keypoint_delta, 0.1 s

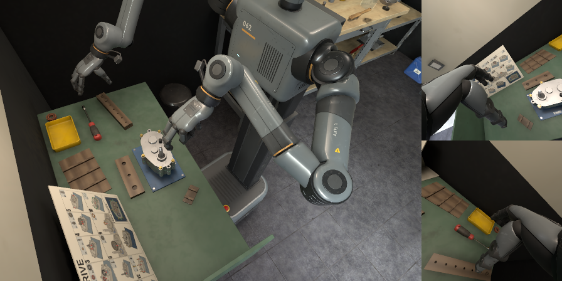R -393 755 758, -2 100 2, -85 0 -53, 96, tips 17 -13 122, 29 106 123, 6 107 124, -18 107 121. L -17 592 426, 0 100 0, 78 0 63, 90, tips 17 7 124, 28 -100 124, 6 -100 124, -13 -40 67. Base. Camera 1807, 8 82 57, 99 -10 0

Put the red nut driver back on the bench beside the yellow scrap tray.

R500499500501499501501499501t500500500i499500500m500500500r500500500 L500501500503499502496499496t500500500i500500500m500500500r500500500 B500500500
